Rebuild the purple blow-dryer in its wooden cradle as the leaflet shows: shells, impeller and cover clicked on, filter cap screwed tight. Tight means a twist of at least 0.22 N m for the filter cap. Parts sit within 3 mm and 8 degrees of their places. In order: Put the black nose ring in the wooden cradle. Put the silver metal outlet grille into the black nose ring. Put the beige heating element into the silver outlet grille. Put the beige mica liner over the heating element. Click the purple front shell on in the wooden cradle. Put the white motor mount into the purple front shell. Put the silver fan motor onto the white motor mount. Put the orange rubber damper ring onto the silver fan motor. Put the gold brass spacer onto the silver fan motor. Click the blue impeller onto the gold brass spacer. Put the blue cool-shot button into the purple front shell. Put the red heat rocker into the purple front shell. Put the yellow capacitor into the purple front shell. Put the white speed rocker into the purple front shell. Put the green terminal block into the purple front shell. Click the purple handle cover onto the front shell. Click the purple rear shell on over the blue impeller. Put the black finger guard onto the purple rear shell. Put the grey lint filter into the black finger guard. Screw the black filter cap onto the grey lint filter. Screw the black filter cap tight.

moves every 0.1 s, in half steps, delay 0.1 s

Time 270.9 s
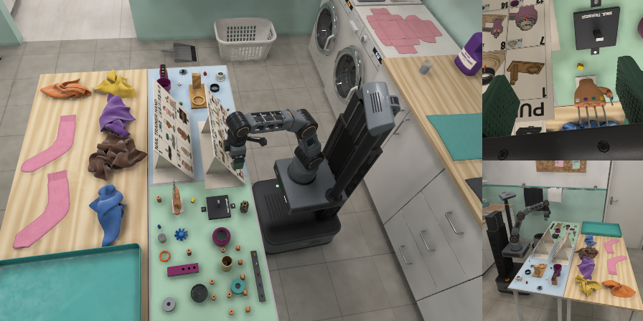C555 R513765439501600500522500402094e582749474

hold
R500498500
R500492500e500492500
R500482500e500480500
R500472500e500470500
R500464500e500464500
R500458500e500460500
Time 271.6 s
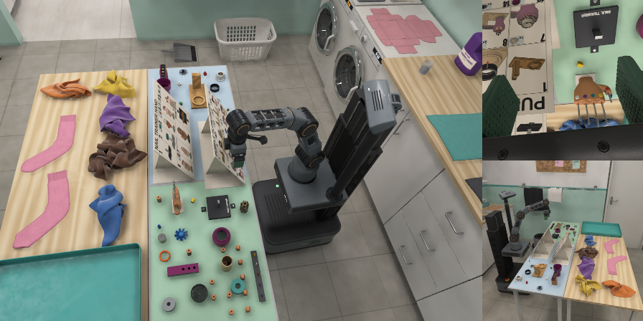C555 R513760439501600500522500402094e582744474

R500452500e496460497
R500450500e495460498
R500452500e496460497
R500456500e500458500
R500458500e500458500
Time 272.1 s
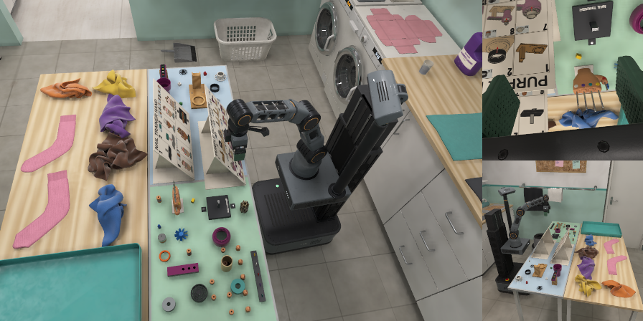C555 R513747439501600500522500402094e581733474

R500458500e500458500
R500460500e501458502
R498458501e500458500
R500458500e500458500
R500458500e500458500
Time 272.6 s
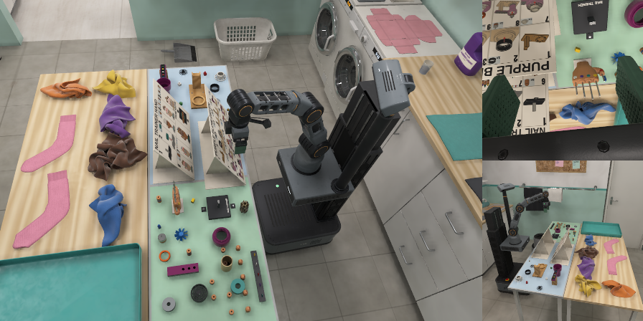C555 R513736439501600500522500402094e581722474

R500458500e501458502
R500456500e500458500
R500458500e500458500
R500462500e501458502
R500460500e500458500
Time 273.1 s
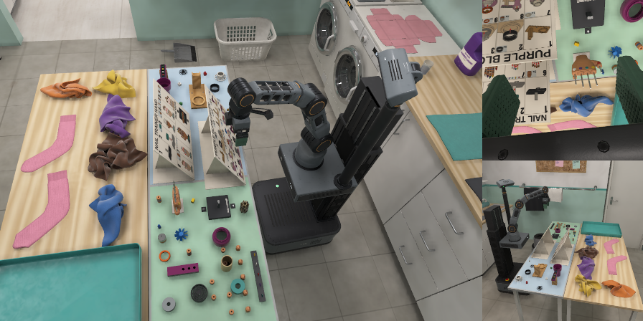C555 R513725438501600500522500402094e581710474

R501458502e501458502
R500458500e500458500
R498460501e500458500
R500460500e500458500
R500460500e501458502
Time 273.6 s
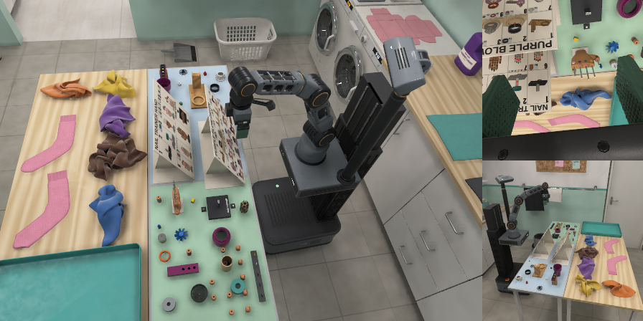C555 R513714439501600500522500402094e581699474

R500456500e500458500
R500458500e500456500
R500458500e500458500
R500458500e500458500
R500460500e501456502
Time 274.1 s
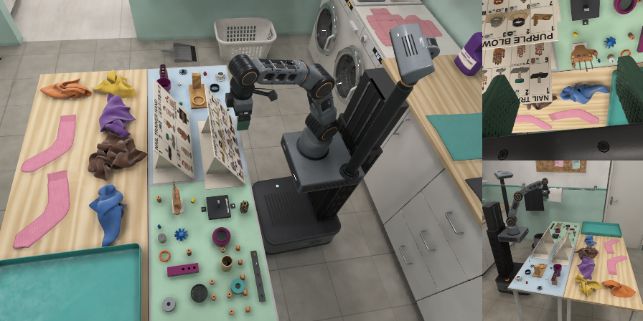C555 R513702439501600500522500402094e581688474

R500466500e506454504
R501476502e506462504
R500484500e503478501
hold
hold
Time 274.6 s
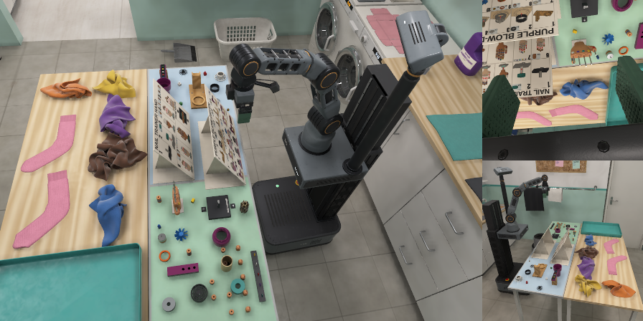C555 R513696439501600500522500402094e582680474

hold
hold
hold
B503500505
B509500514
B516500526
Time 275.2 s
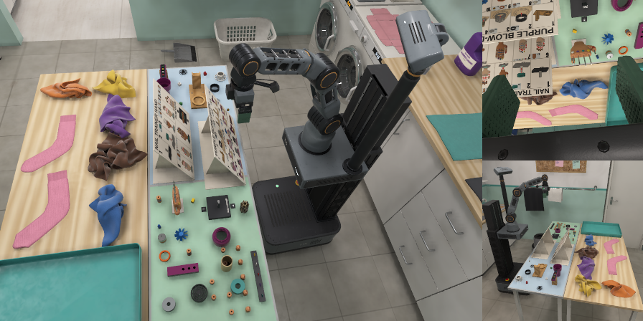C555 R513696438501600500523500403094e580680473

B523501537
R499500498 B529501547
B535502554
B540502561
R499500498 B544503568
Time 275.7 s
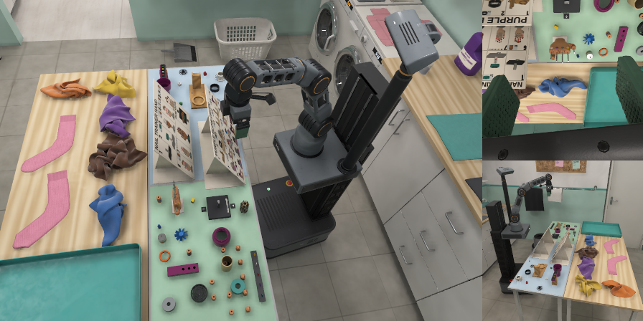C555 R509696416501600500538500408094e569680461

B547503573
B549504578
B551504579
B552504580
B552504579
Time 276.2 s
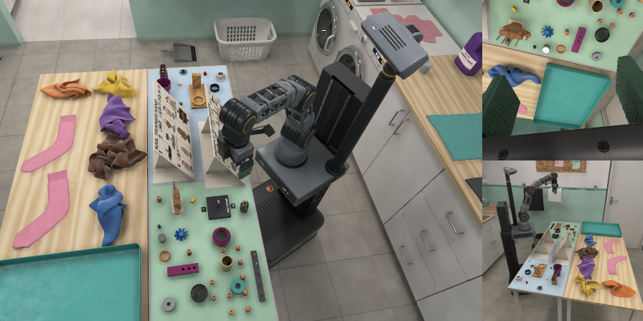C555 R511696378501600501563500422094e555680437

R502500499 B551504579
B550504576
B546503570
B543503566
B538503559
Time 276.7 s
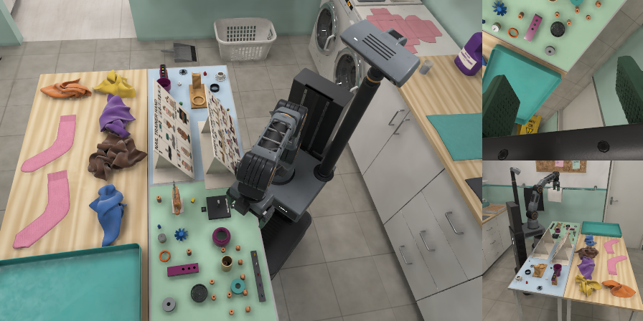C555 R523696341501600501582500443094e549680412

R501498502 B534502552
B528502542
R496500502 B522501532
B515501523
B508501513
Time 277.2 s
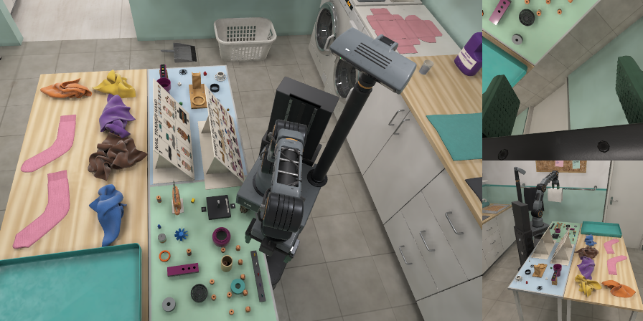C555 R534696322500600501590500457094e548680398

B501501507
R499498503 B492501507
B481500513
B471500523
R505498504 B461499531
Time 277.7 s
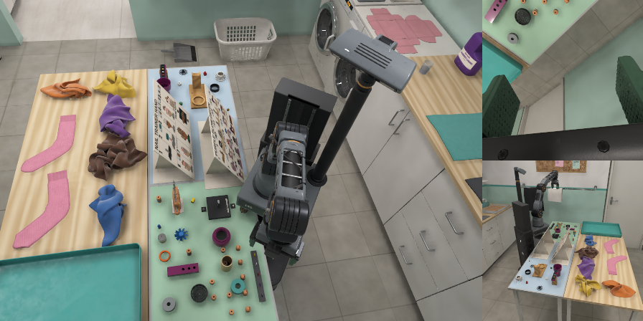C555 R539696325501600501591500460094e552680403

B453499536
B446498540
B440498543
B435497546
B432497547
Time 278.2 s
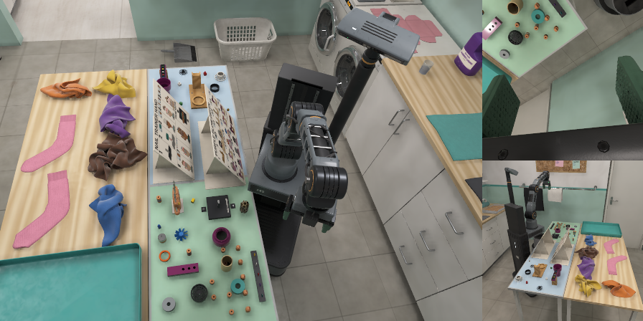C555 R564696349500600501596500472094e568680430

R501500502 B431496548
B431496546
R500500500 B432496544
B437497540
B442497536
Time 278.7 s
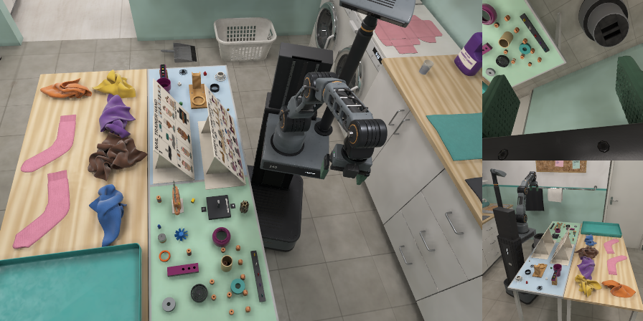C555 R592695386500600501599500488094e582680465

B448498532
B456498526
B466498521
R497502495 B476499514
R497502495 B486499506
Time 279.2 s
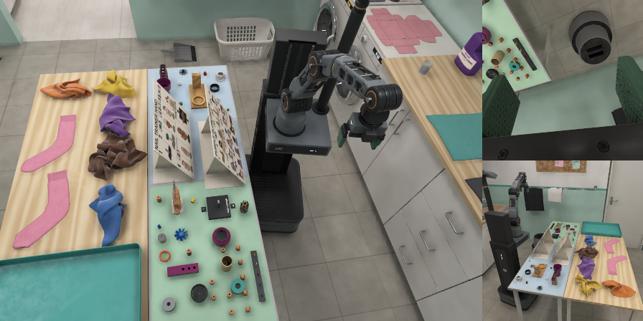C555 R606695411500600501600500499094e587680485

B495499498
B499499486
B500499468
B500499451
R496498500 B501499440
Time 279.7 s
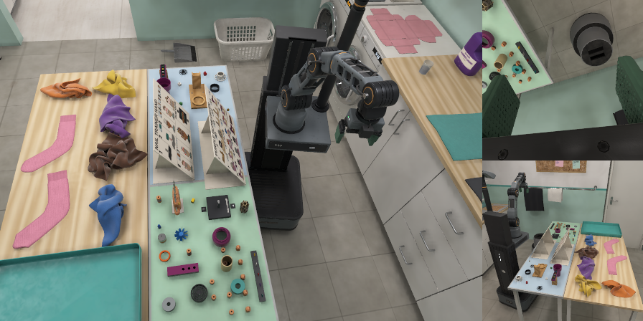C555 R600696413500600501600500494094e584680488

B501499437
B500499441
B500499451
B500499465
B500499484
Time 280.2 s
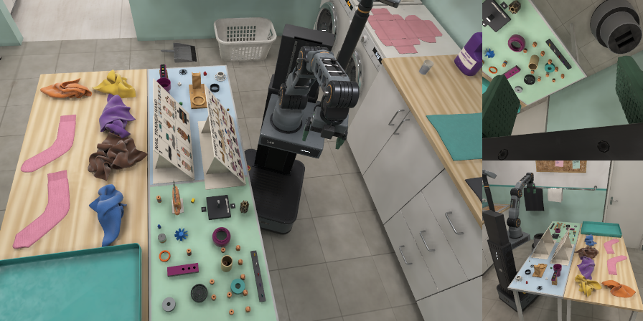C555 R574695411500600501596500473094e575680488

R504500500
hold
hold
hold
hold
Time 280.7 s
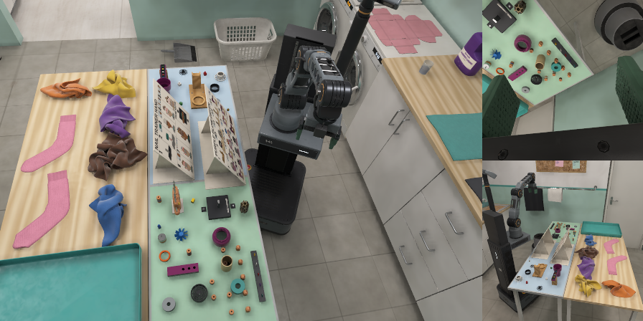C555 R572696411500600501596500472094e575680488

R479508511500500500474 B500500500
R451520523498500501500
R423530537
R404538549
R395542558
